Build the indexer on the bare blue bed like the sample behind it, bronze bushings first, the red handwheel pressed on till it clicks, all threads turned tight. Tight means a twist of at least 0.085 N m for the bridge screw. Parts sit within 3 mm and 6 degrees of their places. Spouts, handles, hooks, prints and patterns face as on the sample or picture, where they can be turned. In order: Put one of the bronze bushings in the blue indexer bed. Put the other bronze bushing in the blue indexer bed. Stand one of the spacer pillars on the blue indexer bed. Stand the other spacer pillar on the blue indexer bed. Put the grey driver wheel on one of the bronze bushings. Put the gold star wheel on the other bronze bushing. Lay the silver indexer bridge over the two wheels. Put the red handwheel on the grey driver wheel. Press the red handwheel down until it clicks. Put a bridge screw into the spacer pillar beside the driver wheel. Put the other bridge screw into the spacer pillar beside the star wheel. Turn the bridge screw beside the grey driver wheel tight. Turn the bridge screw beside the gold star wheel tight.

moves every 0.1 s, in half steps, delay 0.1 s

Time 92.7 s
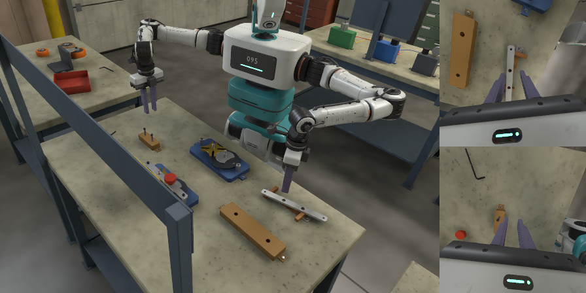C537 R428683552500600500573500568026e420622626 L562694451499600501537499593042e633623475

L518536481499522498500
L505526494499512498500
L500514500
L500504500500502500500
hold
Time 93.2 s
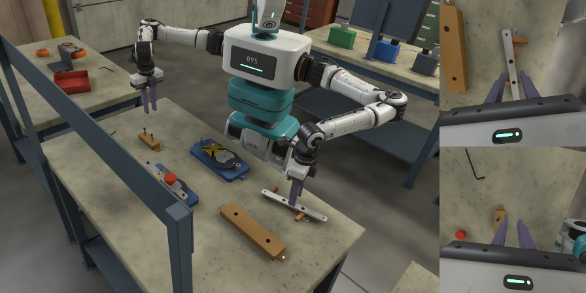C537 R428684552500600500573500568026e420622626 L567701446500600500552500585042e635625477

hold
L497514500
L497528500500502500500e496498498
L499530498
L499526498
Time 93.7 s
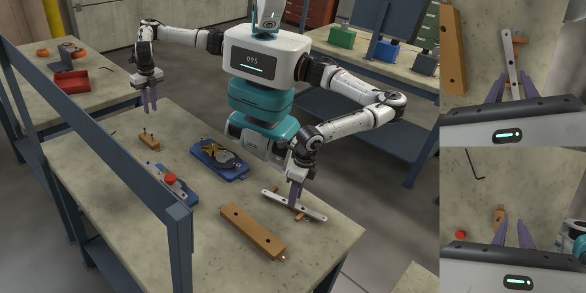C537 R428684552500600500573500568026e420622626 L567705446500600500553500585042e635625476

L501524502
L501520502
L500510500
hold
hold
